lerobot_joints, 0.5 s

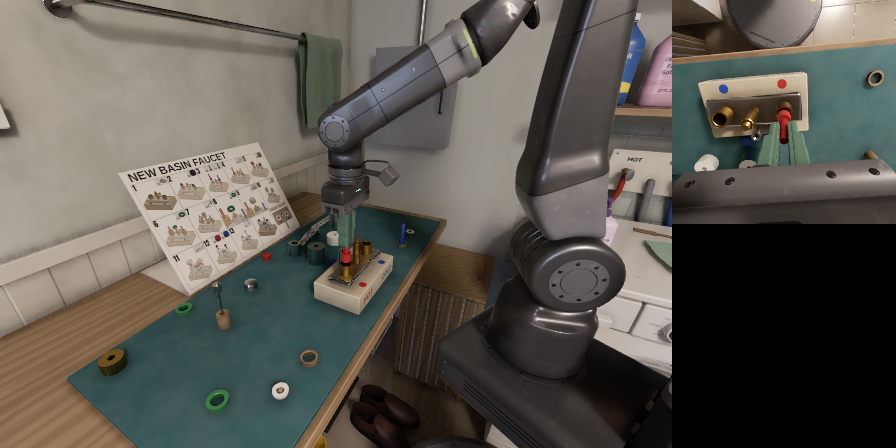R joints -44 17 106 0 58 17, 360 199 152, -1 0 -100, -44 90 0, 9. Torso joints 485. Base. Camera -89 521 441, 76 -50 -42, -55 -83 0
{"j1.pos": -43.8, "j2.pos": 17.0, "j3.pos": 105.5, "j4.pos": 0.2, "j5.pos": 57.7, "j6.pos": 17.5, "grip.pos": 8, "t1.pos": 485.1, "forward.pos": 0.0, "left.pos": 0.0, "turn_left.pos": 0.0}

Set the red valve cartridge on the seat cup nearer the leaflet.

{"j1.pos": -43.8, "j2.pos": 18.1, "j3.pos": 106.2, "j4.pos": 0.2, "j5.pos": 55.9, "j6.pos": 17.4, "grip.pos": 6, "t1.pos": 485.1, "forward.pos": 0.0, "left.pos": 0.0, "turn_left.pos": 0.0}
